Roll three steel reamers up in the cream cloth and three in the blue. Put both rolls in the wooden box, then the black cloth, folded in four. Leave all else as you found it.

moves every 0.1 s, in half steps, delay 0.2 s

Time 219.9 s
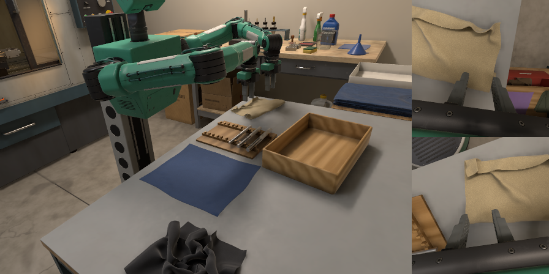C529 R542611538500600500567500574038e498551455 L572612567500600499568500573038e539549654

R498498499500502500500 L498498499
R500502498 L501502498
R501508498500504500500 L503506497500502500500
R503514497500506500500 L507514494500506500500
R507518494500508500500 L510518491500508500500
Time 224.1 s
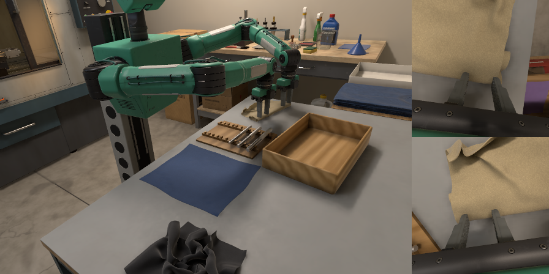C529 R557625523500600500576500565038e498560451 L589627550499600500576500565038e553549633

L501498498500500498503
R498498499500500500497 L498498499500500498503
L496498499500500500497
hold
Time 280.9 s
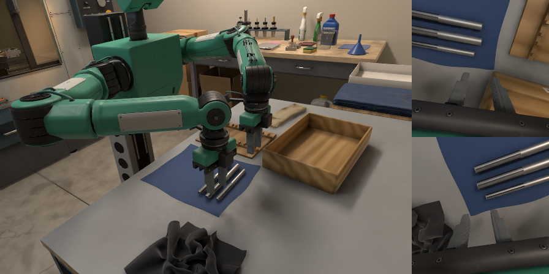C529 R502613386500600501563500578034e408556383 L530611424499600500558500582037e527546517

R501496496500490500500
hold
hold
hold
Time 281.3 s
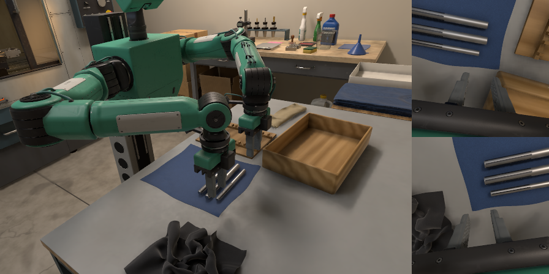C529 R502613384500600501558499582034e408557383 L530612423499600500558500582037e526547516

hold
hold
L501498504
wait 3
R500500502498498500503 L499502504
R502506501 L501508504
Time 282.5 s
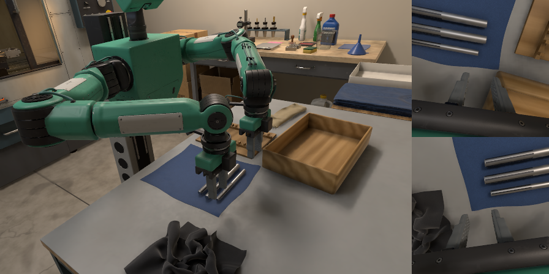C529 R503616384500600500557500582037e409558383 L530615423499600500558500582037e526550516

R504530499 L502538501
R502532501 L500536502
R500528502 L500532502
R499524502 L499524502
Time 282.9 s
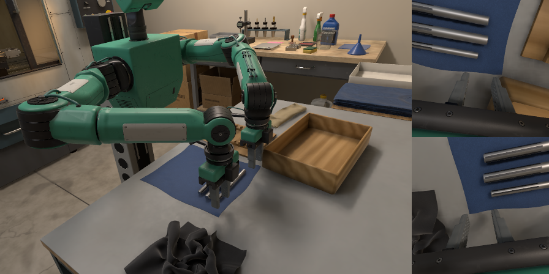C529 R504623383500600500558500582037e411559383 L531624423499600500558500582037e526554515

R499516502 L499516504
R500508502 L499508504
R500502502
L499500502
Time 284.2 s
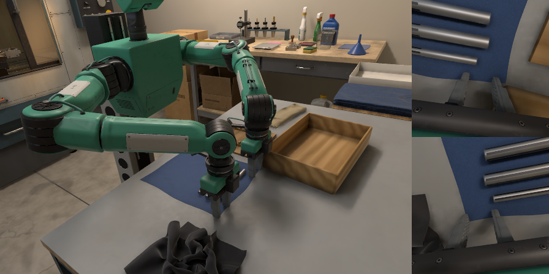C529 R504629383500600500558500582037e411561383 L531631423499600500558501582037e526558515

R501506506500500500490 L498506500
R502506508 L498506499500500500490
R501504506498500500497 L495504497
R503506505500500500490 L493504496500500500495
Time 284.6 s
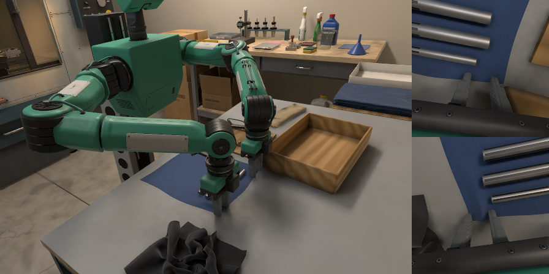C529 R505629384500600500558499582025e412561383 L531631422500600500557500582024e525558514

R504506507 L493504496
R502504508500500502497 L495504497500500500494
R502504508 L495504497
R504504507498500500494 L495504497498500500496
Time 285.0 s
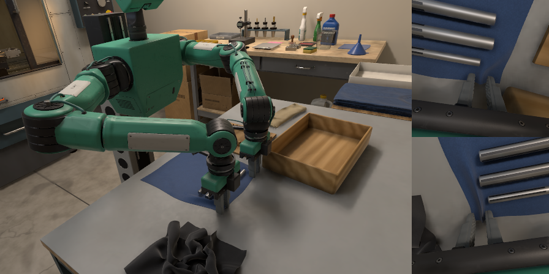C529 R505629385500600501558499582014e412561383 L530631421500600501557500582013e524559513

R504504507 L495504495
R502504508500500500495 L495504495500500500495
R502504508 L493504496
R501504506 L493504497
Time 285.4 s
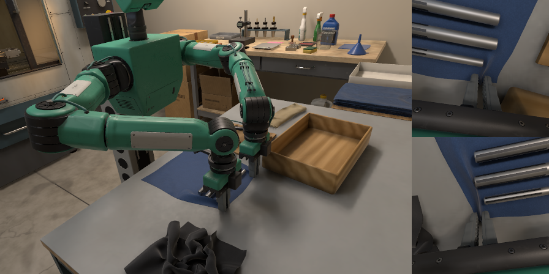C529 R506629386500600500558500582002e413561383 L529631420500600501557500582003e522560512

R501504506
L498502500
hold
L499504502
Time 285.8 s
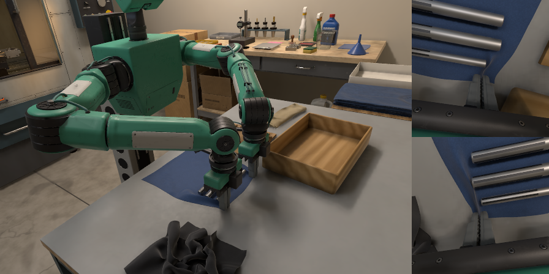C529 R507629386500600500558500582002e414561383 L529631419500600501557500582003e521560511

hold
hold
hold
hold
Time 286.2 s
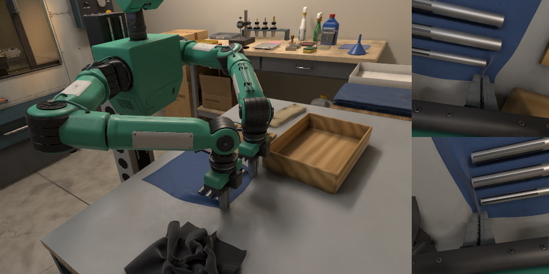C529 R507629386500600500558500582002e414561383 L529631419500600500557500582003e522560511

hold
hold
hold
hold
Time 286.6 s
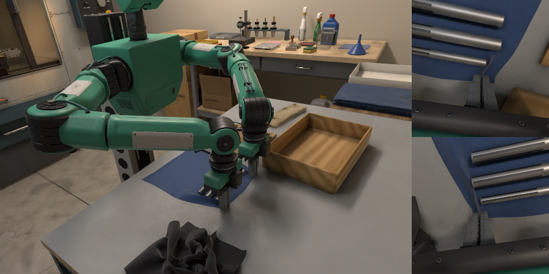C529 R507629386500600500558500582002e414561383 L529631419500600500557500582003e522560511

hold
hold
hold
R499502502500500498500 L499502502498500499500
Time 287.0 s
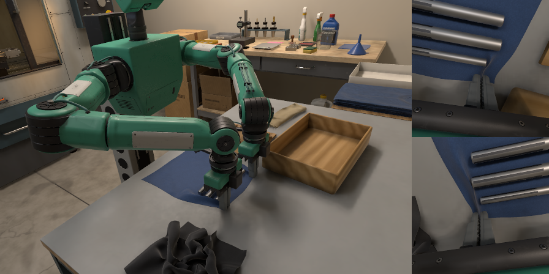C529 R507629386500600500558500582002e414561383 L529631419500600500557500582003e522560511

R499500502497500495500 L497498503495500495500
R499494504494500491500 L497492503494500491500
R497488505491500488500 L497484505491500488500
R495480505488500482500 L493478506488500482500
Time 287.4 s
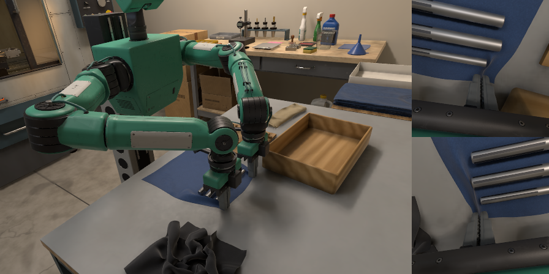C529 R507629387503600498558500582002e412561383 L529631419503600498557500582003e523558513

R494476508487500478500 L492474508485500479500
R490476511484500477500 L488474509485500479500
R488478511485500479500 L488478511485500479500e504450516
R488480511485500479500 L486480511485500479500e499452513
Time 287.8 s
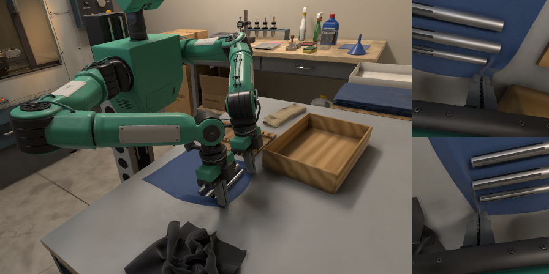C529 R505625388518598488558500582002e403561382 L527626421517598488557500582003e527548517

R486480511484500477500 L486480511485500479500e503468514
R485482514484500477500 L484484512485500479500e507484513
R483484514485500479500 L483486514485500479500e502482510
R483488514487500480500 L481488515485500479500e501488506
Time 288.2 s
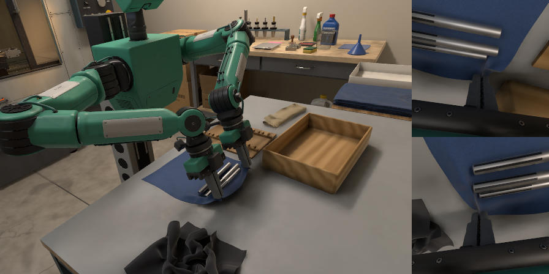C529 R502621389533591477558500582002e393562383 L524623423533592477557500582003e528540521

R481490515487500480500 L481488515485500479500e503496505
R481492517487500480500 L481492515487500480500e498494500
R481494517487500480500 L481494517488500482500e500502498
R479498517488500482500 L479498515488500484500e499506496
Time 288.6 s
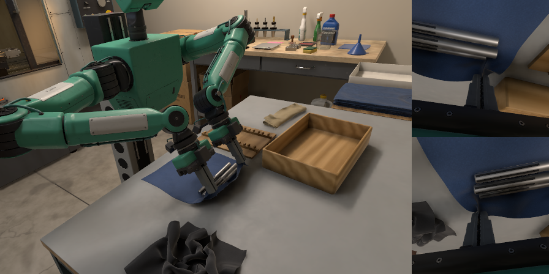C529 R498619392548581467558499582002e384563384 L520620426547581467557500582003e528537522

R481504517489500486500 L481504515490500486500e499514494
R483504514491500488500 L481506515490500486500e498516492
R483506514493500489500 L483506514491500490500e503518495
R483506514494498493500 L483506514494500493500e505522497
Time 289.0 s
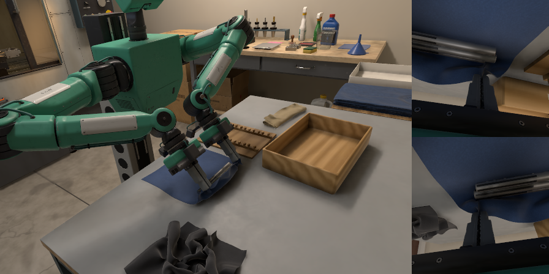C529 R494620395556573461558500582002e377565386 L516621428556573461558500582003e528538522

R485506514497500497500 L485506514e505524497
R486506511500500498500 L488508511500500498500
R488506511 L492506508
R492504508 L492504508
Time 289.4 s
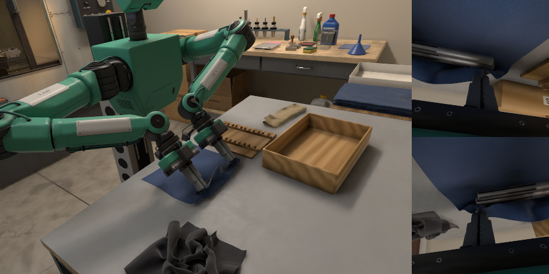C529 R491622397558571460558500582002e374566387 L513623430557571459558500582003e530542521

R495502505 L494502508
hold
hold
hold
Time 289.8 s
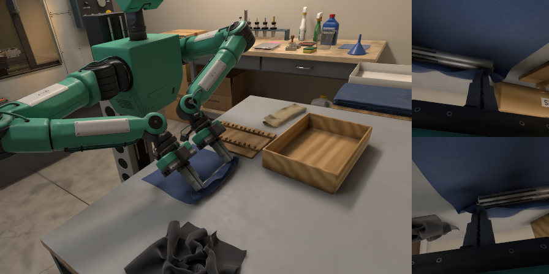C529 R490623398558571460557499582002e373566387 L512624431557571459558500582003e529542521

hold
R499498502498500500510 L499498502500500500504
R500498502498500500504
R500498502500500500507 L500498502500500500506
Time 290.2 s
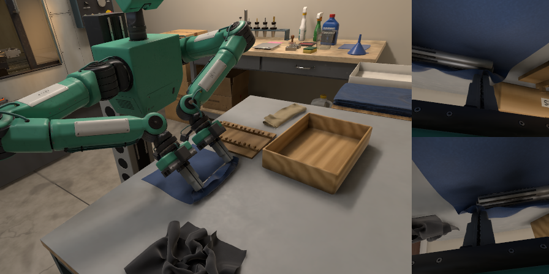C529 R490623398558571459557500582011e373566387 L512624431557571459558500582003e529542521

hold
R502496501500500500509 L501496504500500500507
R504494501 L501494504
R504490501500500500507 L500490502500500500507
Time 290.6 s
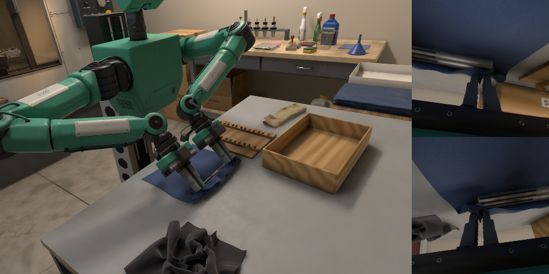C529 R491623398558571460557500582016e373566387 L512624431557571460558500582016e529542521

R504482501 L502482500
R504476499500500500506 L504476499498500499506
R509478496 L509478496
R514484490498500500504 L513486493500500500504
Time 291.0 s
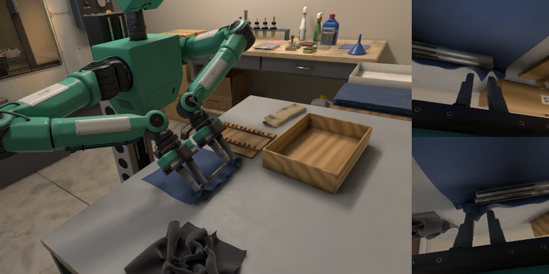C529 R492619397558571460557500582029e374566387 L513620431558571459558500582029e530540522

R520494487 L520494487
R522502487500500498503 L522502487500500500503
R516508490 L517508492
R507514496500500500500 L507512496
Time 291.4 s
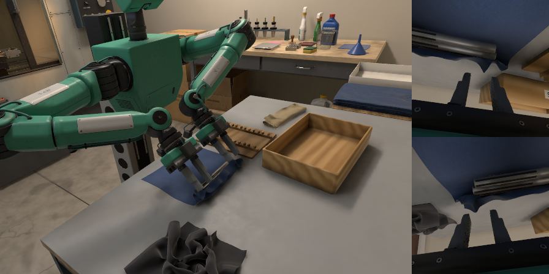C529 R496618395558571460557500582036e377566386 L517620428557571459558500582036e530541522

R499516502 L499514502e494508491
R492514508 L491516506
R486508511 L486510511
R483504514 L483504514
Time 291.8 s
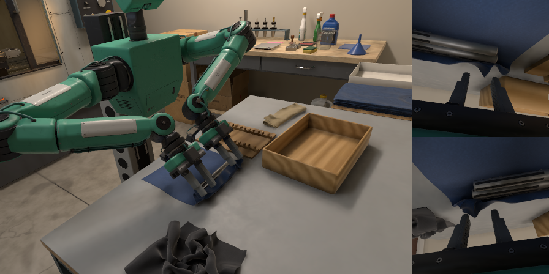C529 R496622394558571460557500582036e378566386 L517623428558571459558500582036e530543521

R481500517 L483500516
R481498517 L481500517
R481498515 L481500515
R479500515 L479500515
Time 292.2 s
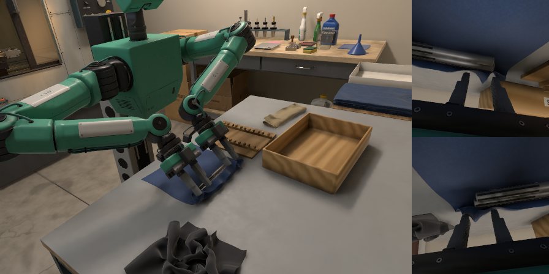C529 R492623397558571460557500582036e375567386 L513624431558571459558500582036e530543521

R479500517 L479500515e492496494
R481500517 L481500515
R481498515 L481500517
R481496515501500504500 L481496517503500503500
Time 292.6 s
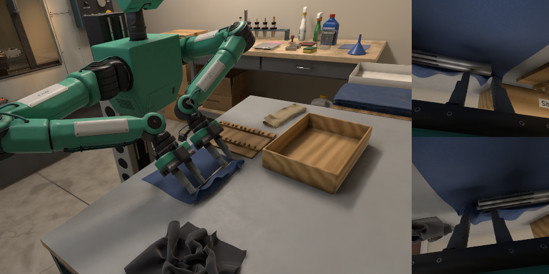C529 R488623400558571460557500582036e371567387 L509624434558571459558500582036e529542521

R483486514506500509500 L481486515506500509500
R483478514510500514500 L481478515510500514500
R482472512512500518500 L483472514513500520500
R485470514515500519500 L484468512513500522500
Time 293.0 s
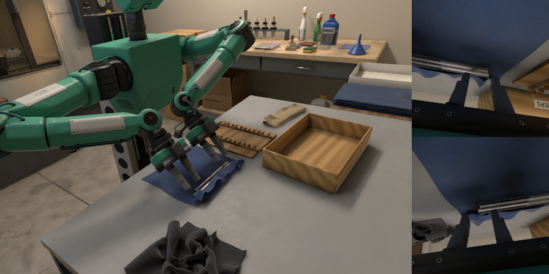C529 R484621403554576463557500582036e369566388 L505622436553576462558500582036e530541522

R488474511512500518500 L488474509510500516500
R492482508507500513500 L492482508509500510500e503496505
R495490505503500505500 L495492505e498496500
Le498498499
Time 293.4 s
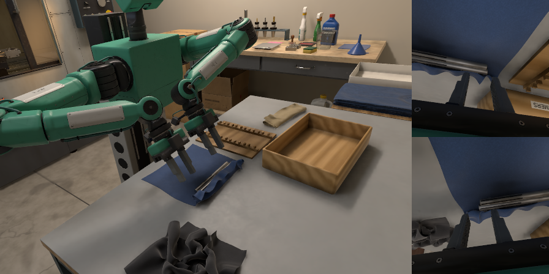C529 R482616405544585470557500582036e370565388 L503617438543585469558500582036e532539525

hold
hold
hold
hold
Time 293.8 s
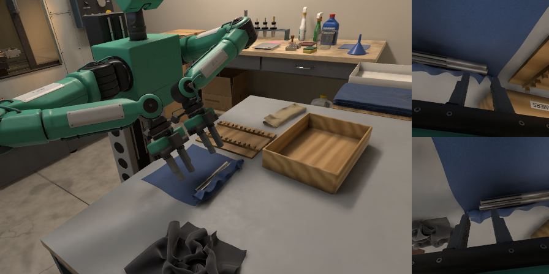C529 R481616405543585470557500582036e371565388 L503617438543585470558500582036e532539525

hold
R510498500503500505507 L510498500503500505497
R522500497507500513520e542488488 L522498497507500513486
R541500490513500522500e572482481 L541500492513500522500
R554500487519502528504e591480478 L555500489519500528496
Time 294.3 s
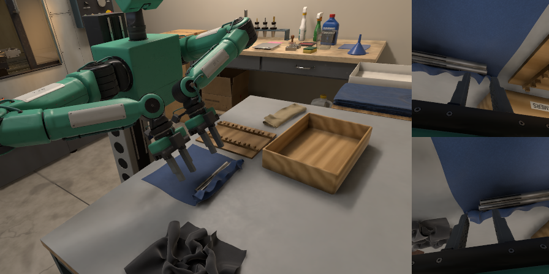C529 R484616404540587472557500582056e375564386 L505617437539588472558500582022e534540526

R556500483521500528500e593482484 L556502485521500530500
R552502477519500526500 L552502477519500526500
R545504473516500523500 L545504473516500523500
R541506474513500522500 L541506474515500519500
